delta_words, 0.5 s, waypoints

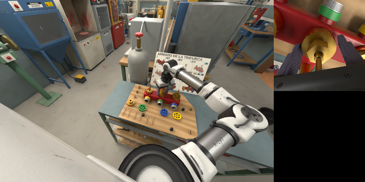R 192 504 467, 0 100 -1, -95 0 -32, 66. Base. Camera 598, 0 72 69, 100 0 0

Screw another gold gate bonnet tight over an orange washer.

R right 1 cw 6 close 17 B500500500
